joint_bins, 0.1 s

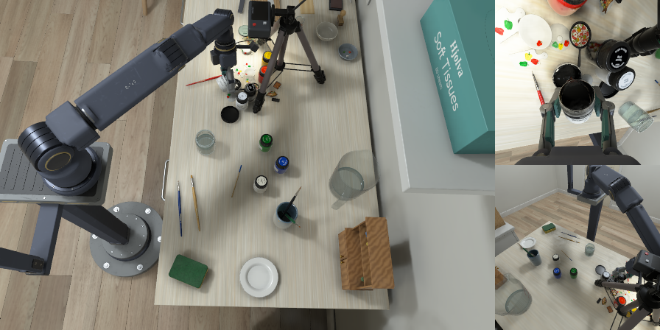R joints -43 85 33 43 -50 76 -127, 468 398 39, 8 -33 -94, 33 -88 34, 48. Camera 496 -300 1092, 4 36 -93, 100 2 5

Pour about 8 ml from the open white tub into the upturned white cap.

128 128 128 128 128 128 128 116
